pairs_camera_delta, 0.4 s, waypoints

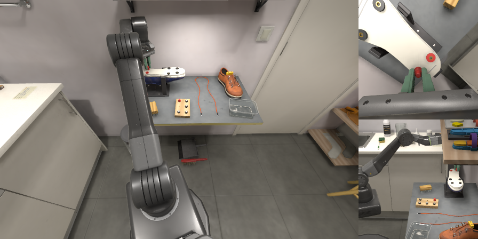R -201 -336 876, 0 66 75, -70 54 -47, 15. Camera 608, 0 -66 -75

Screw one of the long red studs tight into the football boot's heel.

position x=+0 y=+0 z=+0 grip=+10
